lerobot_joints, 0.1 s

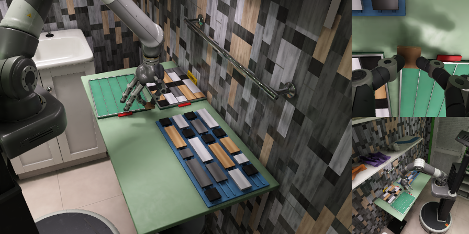R joints -32 46 -44 113 31 54 151, 537 -23 71, -7 3 -100, -91 42 8, 17, tips 0 -21 176, 30 100 174, 0 19 178, -30 100 174. Torso joints 824. Base. Camera -162 -827 818, 58 53 -62, 70 -72 3
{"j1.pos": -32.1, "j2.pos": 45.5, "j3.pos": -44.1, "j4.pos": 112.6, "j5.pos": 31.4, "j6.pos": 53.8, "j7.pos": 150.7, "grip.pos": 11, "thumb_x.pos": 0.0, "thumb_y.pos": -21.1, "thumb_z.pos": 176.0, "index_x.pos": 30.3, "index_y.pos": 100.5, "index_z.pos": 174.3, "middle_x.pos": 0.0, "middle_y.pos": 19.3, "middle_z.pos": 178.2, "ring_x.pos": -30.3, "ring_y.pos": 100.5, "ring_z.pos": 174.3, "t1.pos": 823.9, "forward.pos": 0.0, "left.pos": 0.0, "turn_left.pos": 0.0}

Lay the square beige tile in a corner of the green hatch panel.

{"j1.pos": -35.5, "j2.pos": 46.8, "j3.pos": -43.6, "j4.pos": 111.1, "j5.pos": 32.5, "j6.pos": 54.8, "j7.pos": 154.8, "grip.pos": 1, "thumb_x.pos": 0.0, "thumb_y.pos": -10.1, "thumb_z.pos": 172.0, "index_x.pos": 30.3, "index_y.pos": 100.3, "index_z.pos": 174.4, "middle_x.pos": 0.0, "middle_y.pos": 2.3, "middle_z.pos": 171.7, "ring_x.pos": -30.3, "ring_y.pos": 100.3, "ring_z.pos": 174.4, "t1.pos": 823.9, "forward.pos": 0.0, "left.pos": 0.0, "turn_left.pos": 0.0}
